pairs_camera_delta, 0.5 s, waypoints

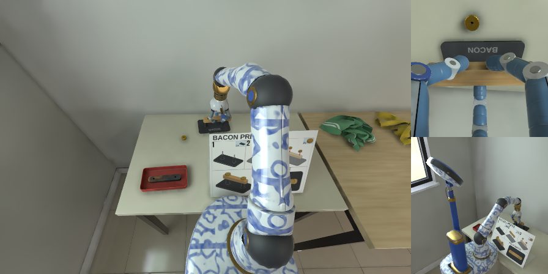R 65 -96 851, -1 58 82, -92 -33 22, 31, tips 0 -24 145, 19 7 144, -23 14 146. Base. Head -1 52. Camera 1595, 0 -62 -79

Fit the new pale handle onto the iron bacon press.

position x=-8 y=+8 z=+13 rotation rx=-2.6 ry=-0.3 rz=-0.7 grip=-15 thumb thumb_x=+0 thumb_y=+2 thumb_z=-1 index index_x=-4 index_y=+2 index_z=-1 middle middle_x=+9 middle_y=-6 middle_z=-4 | head pan=-0.1 tilt=-0.1
